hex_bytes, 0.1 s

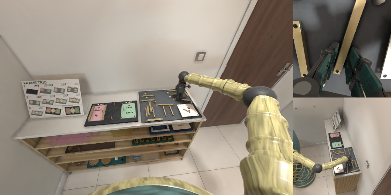R 305 691 803, 0 100 -1, -16 0 -99, 25. Base. Head -9 40. Camera 721, 0 65 76, 100 0 0

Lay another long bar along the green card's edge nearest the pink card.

80280380F800800800C63800800800800800
